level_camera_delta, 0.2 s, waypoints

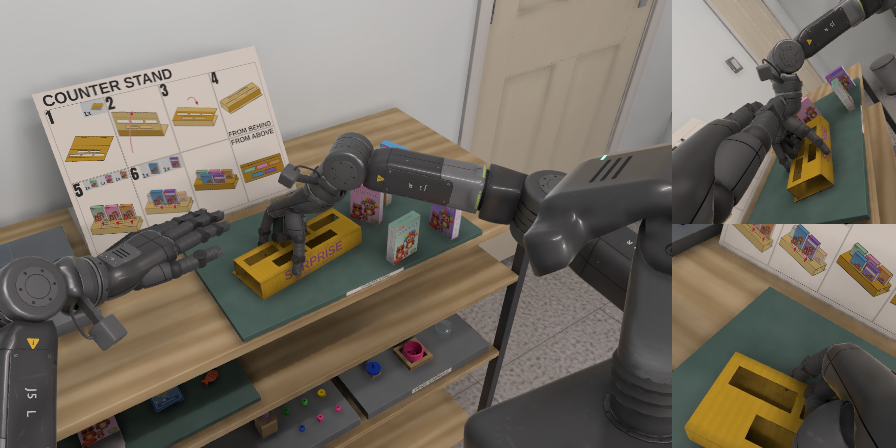R -95 659 772, -17 92 -36, -70 15 70, 50, tips 15 2 126, 16 89 126, 6 45 63, -10 43 56, -22 41 51. L -202 549 579, 28 88 39, -52 48 -71, 30, tips 55 -104 75, 27 -143 97, 4 -154 102, -18 -145 98, -39 -118 91. Base. Camera 697, 0 60 80, 100 0 0

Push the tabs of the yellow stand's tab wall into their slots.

R500501499501500501485t501512500i500488500m500500500r500500500l500500500 L494538513487499510499i499501501m500500500r500500500l499495494 B500500500
